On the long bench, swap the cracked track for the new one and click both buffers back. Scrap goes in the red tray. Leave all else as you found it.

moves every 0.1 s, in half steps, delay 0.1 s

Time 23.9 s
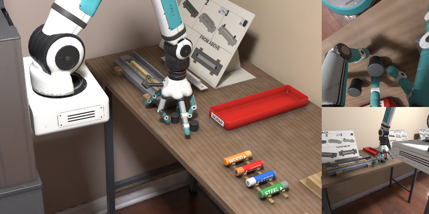C531 R521733625500600500582500558046t500469647i611464631m518525647r482525646l390464632e485579600

Rl498500498
hold
Rl499500499
R500484498t500504500m498497500r502498500l498499498
R500460498t500505500m497495500r503497500
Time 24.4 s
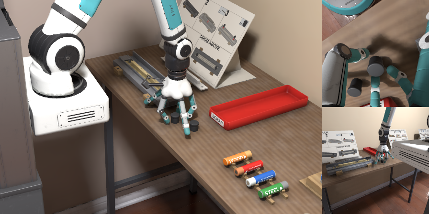C531 R521733625500600500582500558046t500469647i613463629m518525647r482525646l390464632e485579600

R497436503502502500500t500505500m497495500r503496500
R491420514t500505500m497496500r503496500
R481426541500504500500t500502500m499499500r501498500
R471450572500506500500t500507497i499500501m496494497r503495498l499500499
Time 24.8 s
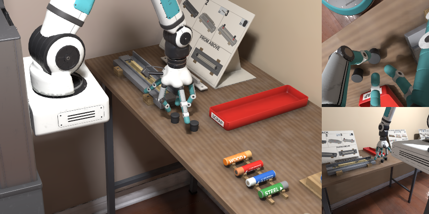C531 R520721627500600500582499557035t500475647i613463629m515520647r485521647l389464631e477572595

R464474592t500501500i500500499m499499500r501499500l498500498
R461492597500504502500t500503499i500500499m498497499r502498499l499500499
R459502598500504502500t500508497i498501502m496494497r504494497l501500501
R459502600500504502500t500499501i502499498m501501501r500500501l497499497
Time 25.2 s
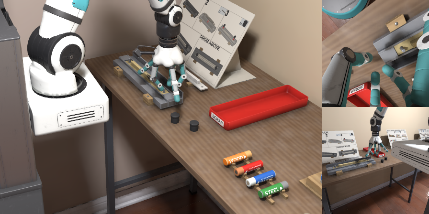C531 R513714645501600500584500554028t500478646i610464631m513518646r486519646l390464632e470571600

R459502600502504502500t500496502i503499497
R459502598502504500500i504499496m503504502
R461502597502504500500l497499497
R461502597502504502500
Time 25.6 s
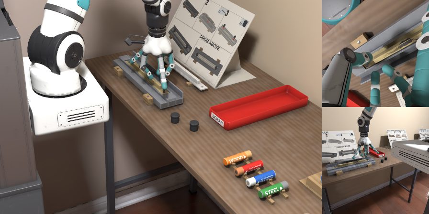C531 R504715668500600500586500551029t500478646i610464632m513518647r487518647l389464631e468575611

R466502584502504502500
R473500562
R482498537
R493498514
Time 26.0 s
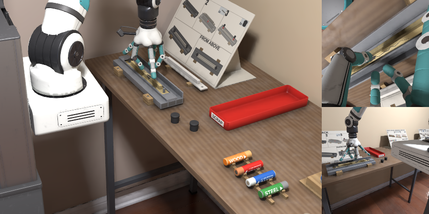C531 R497716686500600500587500549030t500477647i610464632m514519647r487518647l389464631e465581620

hold
hold
hold
R500518498
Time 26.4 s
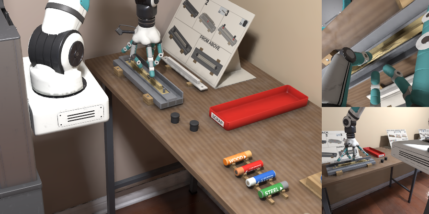C531 R496716688500600500587500549030t500477647i610464632m514519647r487518647l389464631e465582621

R500536498
R500540498
R500532498
R497518497
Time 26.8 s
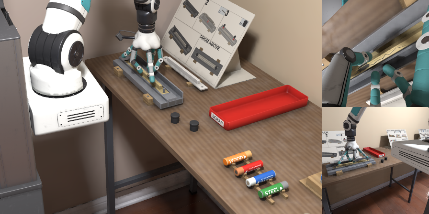C531 R496722688500600500587500549030t500477647i610464632m514519647r487518647l389464631e466585624

hold
hold
hold
Rt500502500i503499497m499498500r501498500l498499498
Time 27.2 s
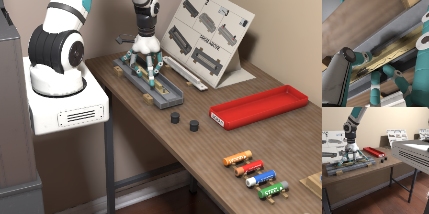C531 R496724688500600500587500549030t500477647i610464632m514519647r487518647l389464631e467586626

Rt500505500m497496500r503496500
Rt500509500m495493500r505493500
Rt500510500m493491500r506491500
Rt500507497i502499498m496494497r504494497l501500500
Rt500501500i503499497m499499499r501499499l500500499
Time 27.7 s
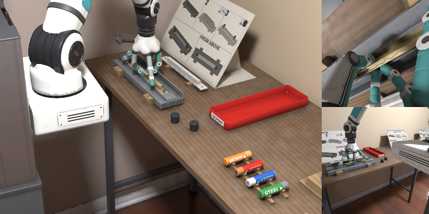C531 R496724688500600500587500549015t500485647i610464632m510513647r491513647l387463629e467586626

Rt500509495i502499498m495493495r505493495l501500500
Rt500519489i499500501m490486491r510486491l501500501
R500498498t500527481i496501504m486480484r514479484l503501502
Rt500526480i494502505m486480484r514479484l504502504
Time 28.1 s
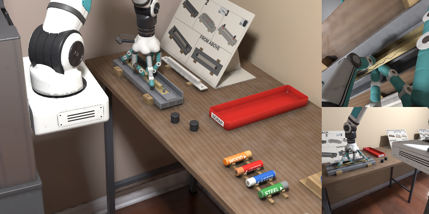C531 R496724688500600500587500549009t500488646i610464632m507511646r493511646l392465634e467586626

Ri493502506m487480484r513480484l505502504
Ri494502505m488480485l506502505
Rt500525481l506502504
Ri497501502
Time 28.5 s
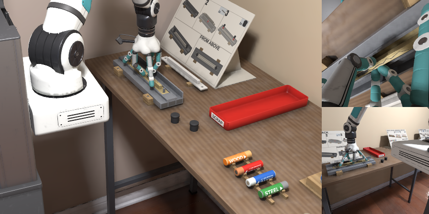C531 R496725688500600500587500549008t500489645i603466638m506510646r493510646l397467638e467586626

hold
Rr512479484l504501502
R499492496i498501501l505501503
R499484496i497501502m488479484l505502503
R500476498i496501502l504501502
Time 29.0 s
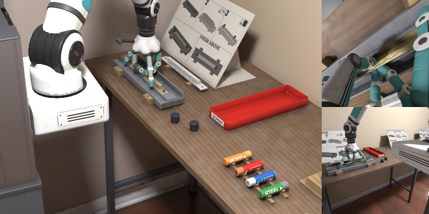C531 R496724688500600500587500549008t500489645i599468640m506510646r493510646l404469642e467586625

R500470498
R500466498i497501502l502501501
R500462498i496501502m489479484l502501501
R500460498
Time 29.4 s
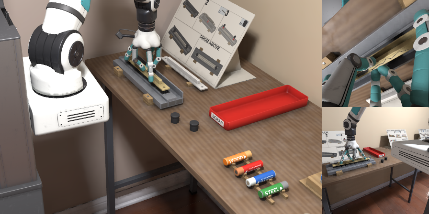C531 R496719688500600500587500549008t500489645i595469642m507510646r493510646l408470644e466583623

R497462497i499501501r511479484
R497474497i498501501l501500500
hold
R500498498i500500499m489479485l501500500
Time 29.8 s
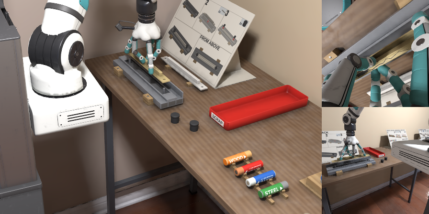C531 R496711688500600501587500549008t500489645i593470644m507510646r493510646l410471645e464580619

Ri500500499
R503498497i499500500r511478484
R522496487500490500500
R546494475500478500500
